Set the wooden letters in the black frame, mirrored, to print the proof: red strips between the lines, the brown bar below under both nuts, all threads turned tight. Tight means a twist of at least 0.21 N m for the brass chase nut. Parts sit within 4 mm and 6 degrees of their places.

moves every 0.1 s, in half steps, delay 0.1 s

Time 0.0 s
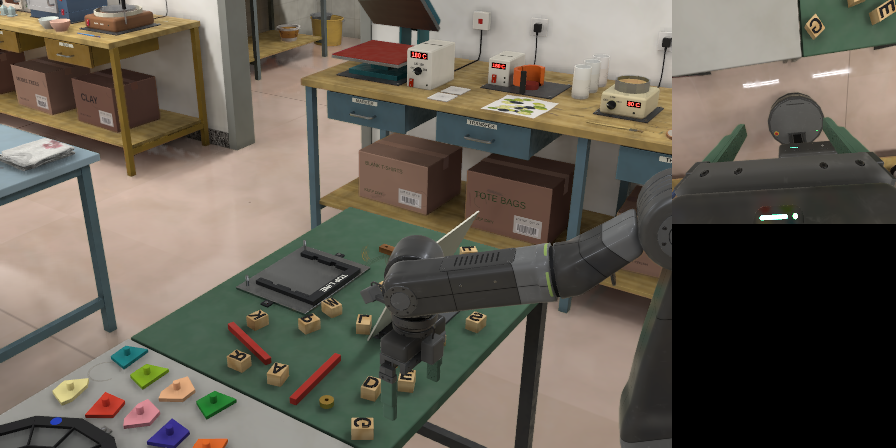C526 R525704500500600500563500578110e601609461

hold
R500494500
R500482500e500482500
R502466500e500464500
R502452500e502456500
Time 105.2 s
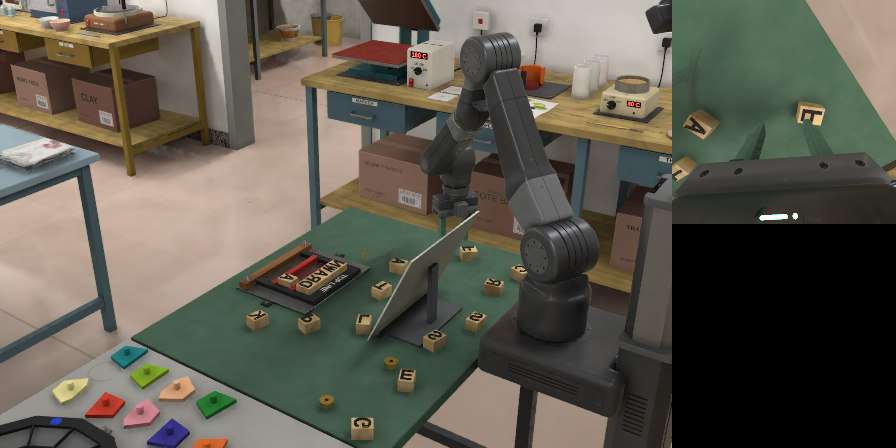C526 R574747720500600499597501524054e579612668

R545514511500526498500
R517518504502510500500
R504516499502502500500
R500510498
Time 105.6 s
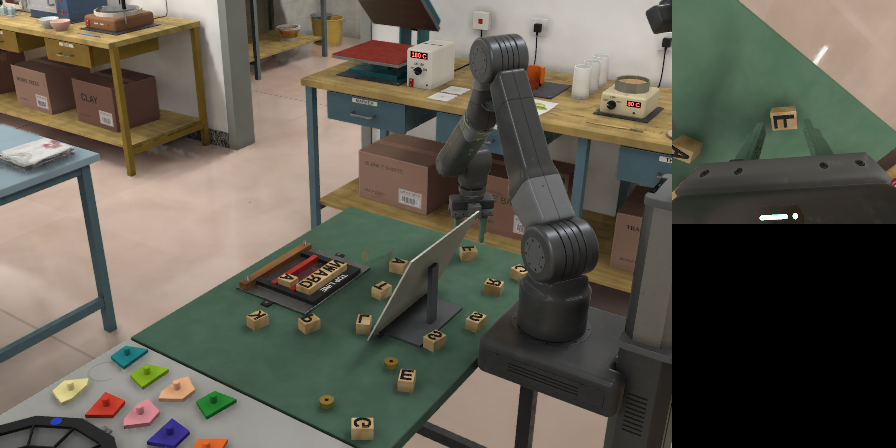C526 R582751723499600500600501508054e584614672

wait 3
R501498496
hold
R499498496
R499498494
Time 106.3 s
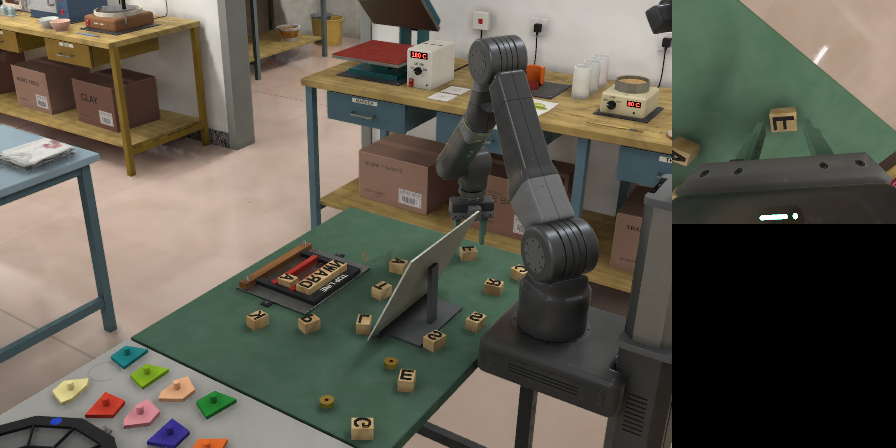C526 R583752723500600500600500508054e584615673

hold
hold
hold
R499506498
R499514498
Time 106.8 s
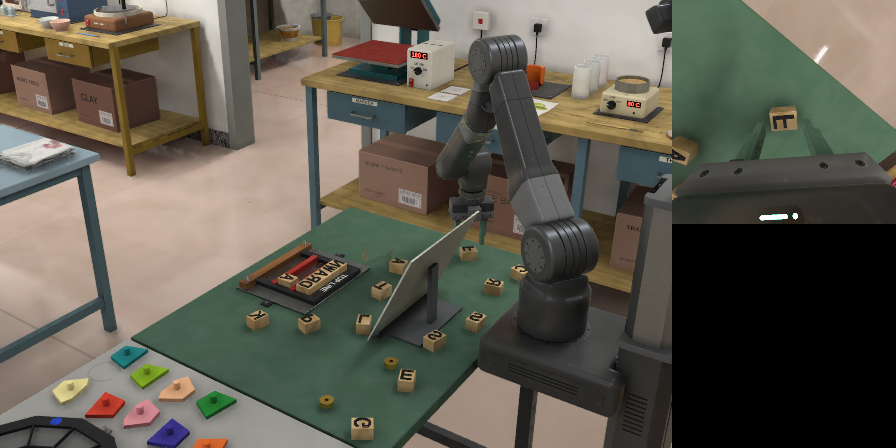C526 R582752722500600500600500508054e584614673

R500522498
R500524498
R500518498500502500500
R500510498
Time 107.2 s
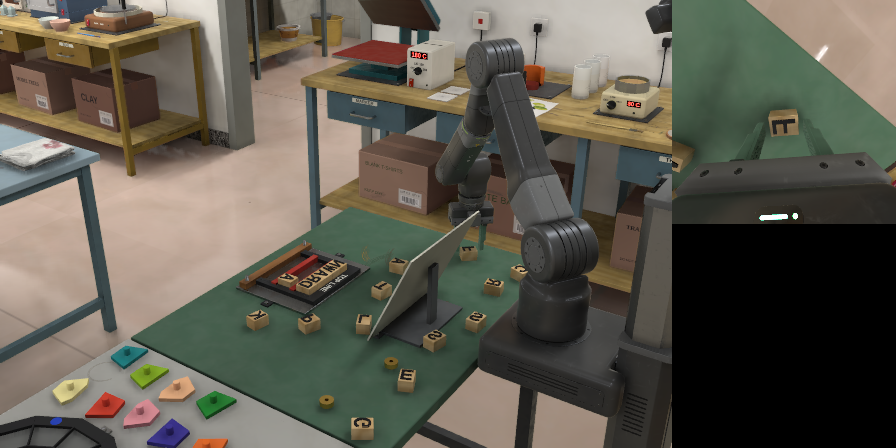C526 R582756722500600500600500508054e583617676

R500504498
hold
hold
R501498496500500500476
hold
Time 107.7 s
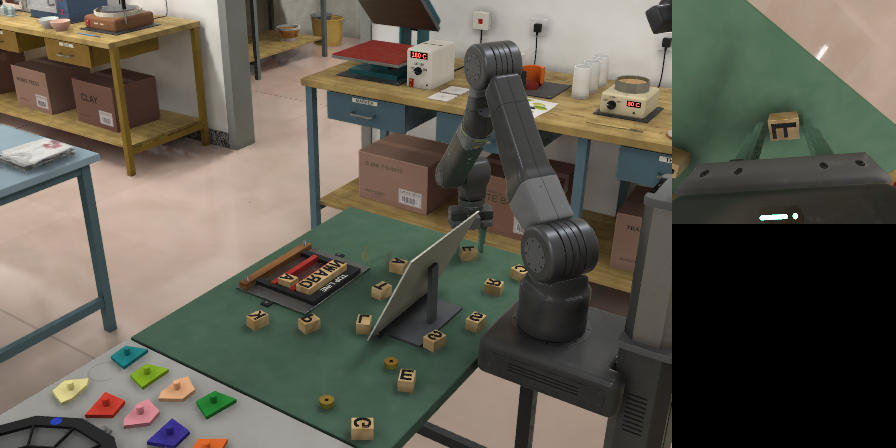C526 R582758722500600500600500507054e582618677

hold
hold
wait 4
R499484498
R499468498
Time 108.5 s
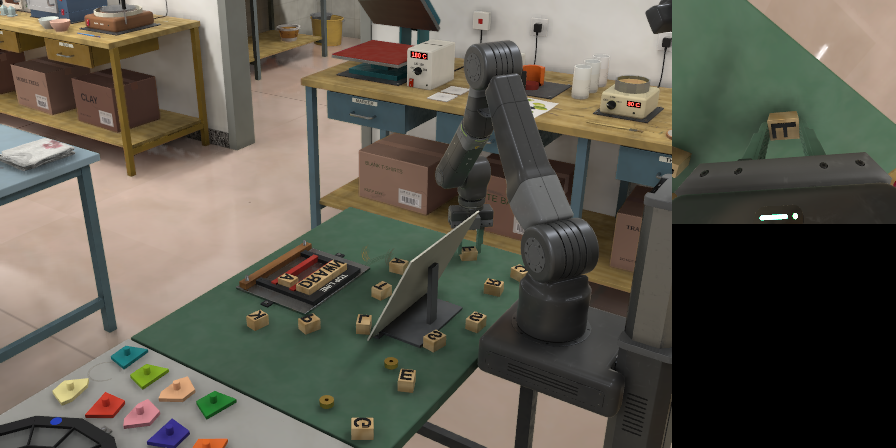C526 R582758722500600500600500507041e582618677

R495446495500496500500
R485434492500490500500
R458448488500474500500
R427472478500456502500
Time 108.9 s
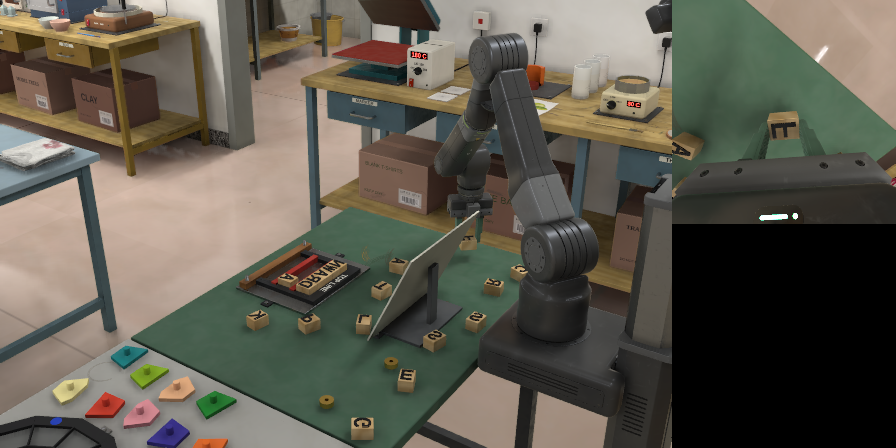C526 R581748722500600500599500510041e584612670

R398490471499440504500
R380496467499428504500
R375500463499424504500
R373500463497424503500
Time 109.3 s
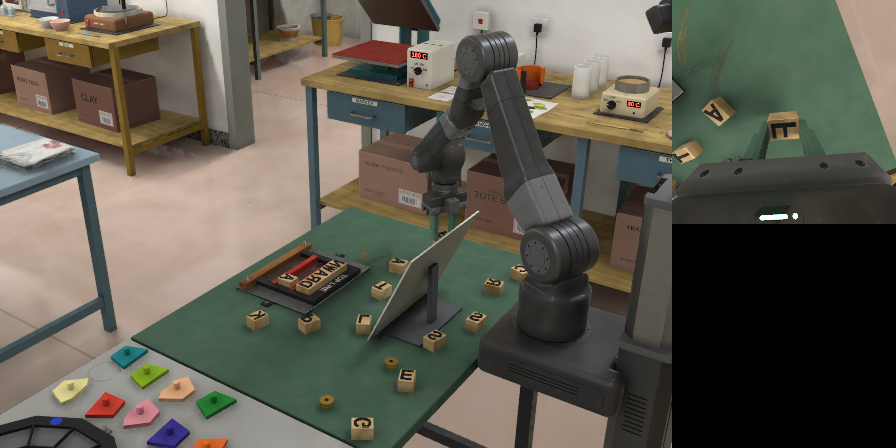C526 R557744716499600499582502557041e571611662

R373498463497424503500
R374498461497422503500
R376498461497422503500
R375498463498424501500
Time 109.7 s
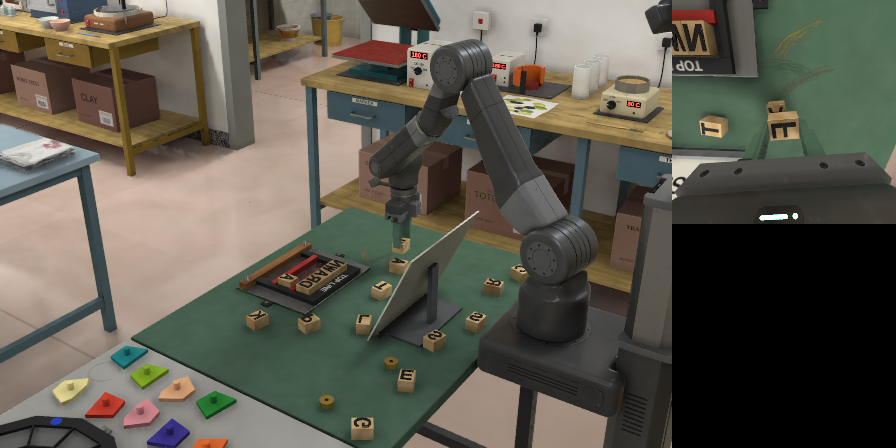C526 R533744709499600496544504590041e561614659

R377500464496424501500
R377498464496424501500
R377498466496424501500
R377498466498424501500
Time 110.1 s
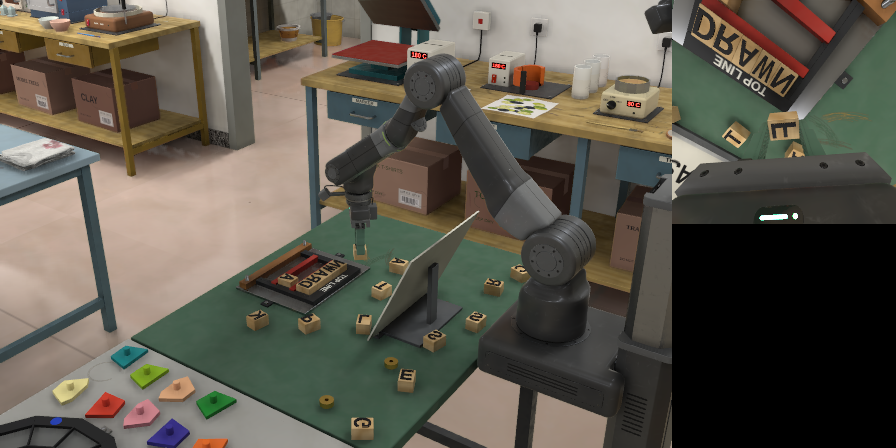C526 R505744701502600493488507599041e547621654

R379500464498424500500
R383498465498426500500
R402500472498438500500
R427502480498454500500
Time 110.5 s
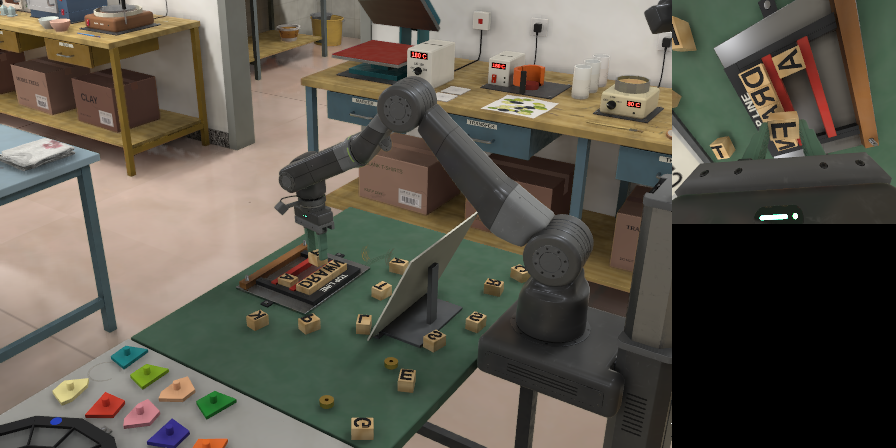C526 R476744693507599493431510572041e530635647

R460504488498472501500
R484506496500488502500
R498506500
R500504500
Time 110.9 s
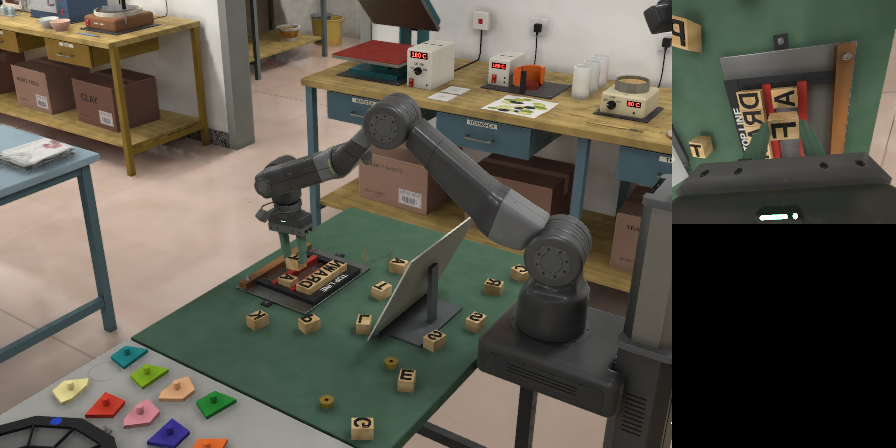C526 R468745691509599494420511559041e526639647

hold
hold
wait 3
R504498501
hold
